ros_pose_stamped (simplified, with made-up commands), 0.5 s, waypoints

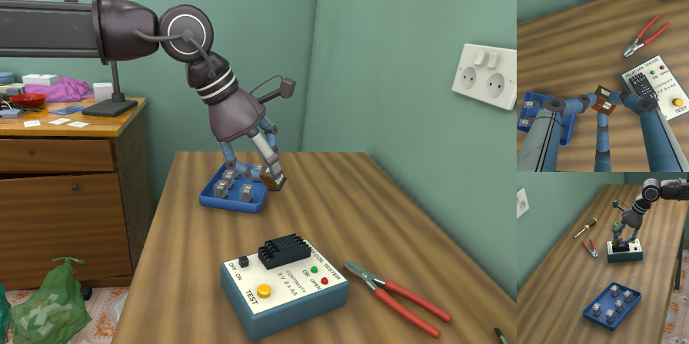R 402 710 168, 23 47 -85, 30 -87 -40, 21, tips 0 -18 144, 16 9 145, -16 9 145. Camera 769 339 405, -66 62 -42, 67 74 4
pose: {position: {x: 0.4021, y: 0.7101, z: 0.1676}, orientation: {x: -0.955, y: -0.119, z: -0.150, w: 0.228}}
gripper: {position: 0.0207}
thumb: {thumb_x: 0.0000, thumb_y: -0.0180, thumb_z: 0.1443}
index: {index_x: 0.0165, index_y: 0.0089, index_z: 0.1454}
middle: {middle_x: -0.0160, middle_y: 0.0090, middle_z: 0.1451}

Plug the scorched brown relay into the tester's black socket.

pose: {position: {x: 0.4345, y: 0.6864, z: 0.1674}, orientation: {x: -0.953, y: 0.128, z: -0.102, w: 0.255}}
gripper: {position: 0.0184}
thumb: {thumb_x: 0.0000, thumb_y: 0.0079, thumb_z: 0.1283}
index: {index_x: -0.0206, index_y: -0.0092, index_z: 0.1144}
middle: {middle_x: 0.0199, middle_y: -0.0083, middle_z: 0.1161}
